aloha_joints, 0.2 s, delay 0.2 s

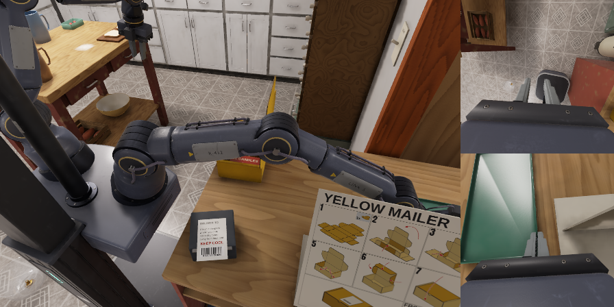R joints 76 60 -15 34 8 28 5, 173 -950 21, 4 -61 -79, -100 -6 0, 2. L joints -46 35 -28 78 -15 80 28, 487 91 287, 4 21 -98, 5 -98 -21, 28. Torso joints 573. Base. Camera -308 -606 710, 66 29 -70, 35 -93 -5
[-0.811, 0.617, -0.492, 1.359, -0.264, 1.404, 0.482, 0.25, 1.324, 1.054, -0.263, 0.596, 0.135, 0.495, 0.086, 0.02, 0.573, 0.000, 0.000, 0.000]

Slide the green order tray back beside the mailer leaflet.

[-0.812, 0.617, -0.492, 1.360, -0.265, 1.404, 0.482, 0.25, 1.325, 1.052, -0.264, 0.599, 0.135, 0.495, 0.087, 0.20, 0.573, 0.000, 0.000, 0.000]
